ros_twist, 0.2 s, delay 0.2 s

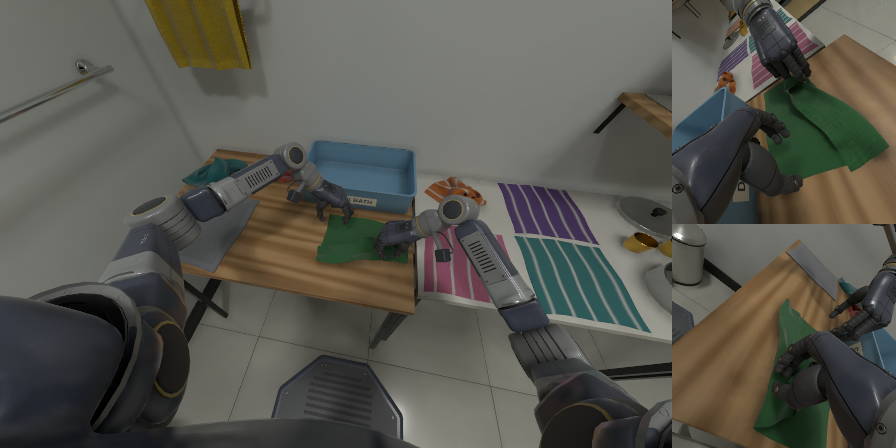R 467 -80 39, 0 2 -100, 3 100 2, 10, tips 15 34 124, 23 59 125, 6 59 125, -10 40 66, -22 39 60. L 548 99 68, -3 0 -100, -8 100 0, 54, tips 15 -10 125, 23 -81 126, 6 -79 126, -10 -40 66, -21 -39 59. Base. Head 10 52. Camera 108 13 618, 61 11 -79, 17 -98 0

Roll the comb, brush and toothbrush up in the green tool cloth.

right_twist: {linear: {x: 0.060, y: -0.012, z: 0.006}, angular: {x: 0.00, y: 0.00, z: 0.00}}
right_gripper: {position: 0.010}
right_thumb: {thumb_x: 0.000, thumb_y: 0.000, thumb_z: 0.000}
right_index: {index_x: 0.000, index_y: 0.000, index_z: 0.000}
right_middle: {middle_x: 0.000, middle_y: 0.000, middle_z: 0.000}
right_ring: {ring_x: 0.000, ring_y: 0.000, ring_z: 0.000}
right_little: {little_x: 0.000, little_y: 0.000, little_z: 0.000}
left_twist: {linear: {x: 0.025, y: -0.004, z: -0.011}, angular: {x: -0.02, y: -0.11, z: -0.05}}
left_gripper: {position: 0.044}
left_thumb: {thumb_x: 0.000, thumb_y: -0.012, thumb_z: 0.000}
left_index: {index_x: 0.000, index_y: 0.006, index_z: 0.000}
left_middle: {middle_x: 0.000, middle_y: 0.005, middle_z: 0.000}
left_ring: {ring_x: 0.000, ring_y: 0.000, ring_z: 0.000}
left_little: {little_x: 0.000, little_y: 0.000, little_z: 0.000}
cmd_vel: {linear: {x: 0.000, y: 0.000}, angular: {z: 0.00}}
head: {pan: 0.00, tilt: 0.00}
